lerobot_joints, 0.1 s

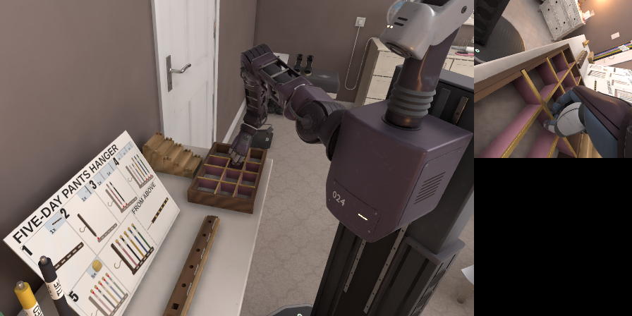R joints 14 104 -125 82 -121 -63 154, 32 -561 801, 19 -33 -92, 66 74 -13, 1, tips 13 33 104, 18 47 104, 4 46 102, -8 33 56, -18 33 50. Torso joints 645. Base. Camera 585 283 1467, -46 -70 -54, -85 52 6
{"j1.pos": 14.0, "j2.pos": 103.8, "j3.pos": -125.2, "j4.pos": 82.0, "j5.pos": -120.9, "j6.pos": -63.4, "j7.pos": 153.9, "grip.pos": 1, "thumb_x.pos": 13.4, "thumb_y.pos": 33.0, "thumb_z.pos": 104.4, "index_x.pos": 17.8, "index_y.pos": 46.7, "index_z.pos": 104.1, "middle_x.pos": 3.7, "middle_y.pos": 45.7, "middle_z.pos": 102.3, "ring_x.pos": -8.2, "ring_y.pos": 33.5, "ring_z.pos": 55.5, "little_x.pos": -18.3, "little_y.pos": 32.9, "little_z.pos": 49.9, "t1.pos": 644.7, "forward.pos": 0.0, "left.pos": 0.0, "turn_left.pos": 0.0}

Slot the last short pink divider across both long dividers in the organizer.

{"j1.pos": 14.0, "j2.pos": 103.7, "j3.pos": -125.2, "j4.pos": 81.9, "j5.pos": -120.9, "j6.pos": -63.4, "j7.pos": 154.0, "grip.pos": 4, "thumb_x.pos": 13.4, "thumb_y.pos": 31.0, "thumb_z.pos": 104.4, "index_x.pos": 17.8, "index_y.pos": 48.7, "index_z.pos": 104.1, "middle_x.pos": 3.7, "middle_y.pos": 47.7, "middle_z.pos": 102.3, "ring_x.pos": -8.2, "ring_y.pos": 33.4, "ring_z.pos": 55.5, "little_x.pos": -18.1, "little_y.pos": 32.9, "little_z.pos": 49.4, "t1.pos": 644.6, "forward.pos": 0.0, "left.pos": 0.0, "turn_left.pos": 0.0}
